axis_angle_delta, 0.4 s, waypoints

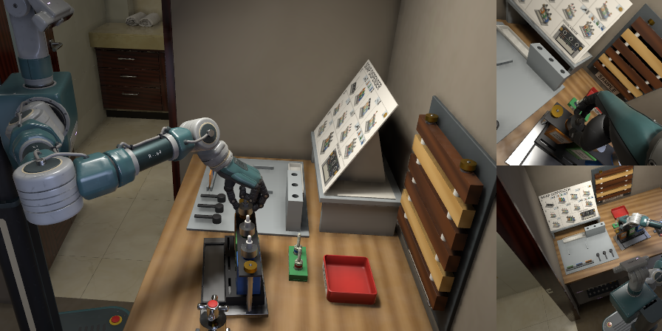R 535 -313 157, 0 1 -100, 100 -5 0, 27, tips 17 30 123, 24 72 125, 6 73 125, -9 40 58, -21 40 53. Base. Camera 357 -1204 750, 18 86 -47, 98 -19 2

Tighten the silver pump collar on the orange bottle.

position: 0.1 -0.2 -0.1; rotation: 0.00 0.00 -1.00 44.5; gripper: 2.7; thumb: 0.0 -0.1 0.0; index: 0.0 0.1 0.0; middle: 0.0 0.1 0.0; ring: 0.0 0.0 0.0; little: 0.0 0.0 0.0
base: 0.0 0.0 0.0
